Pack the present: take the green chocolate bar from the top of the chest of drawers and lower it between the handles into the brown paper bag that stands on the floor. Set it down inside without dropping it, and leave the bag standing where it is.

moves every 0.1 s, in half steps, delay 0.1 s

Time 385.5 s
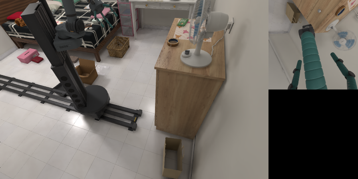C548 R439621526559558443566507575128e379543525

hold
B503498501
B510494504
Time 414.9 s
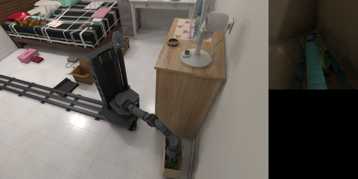C548 R544869349492594467401490495089e509777410

hold
R500516500
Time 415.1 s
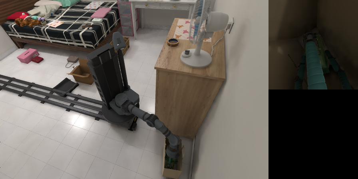C548 R544869349492594467401490495089e509777410

R502530501
R502544501
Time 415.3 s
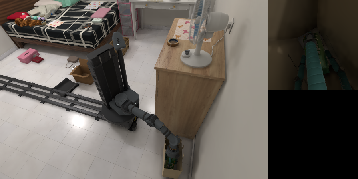C548 R544871349492594467401490495089e509780410

R502550501
R502556501
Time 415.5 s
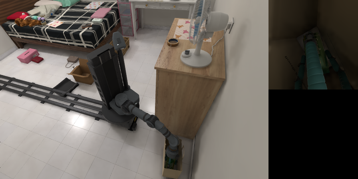C548 R544876349492594467401489495089e510784410

R503552499
R501542498
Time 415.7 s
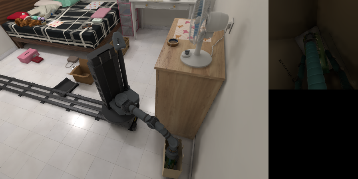C548 R544882350492594467401489495089e511789410

R500534500499500497500
R502530501
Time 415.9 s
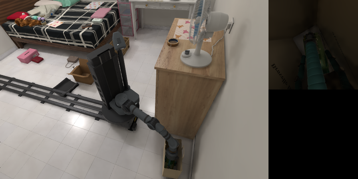C548 R544886349492594467401490495089e511792410

R500532500
R502532504
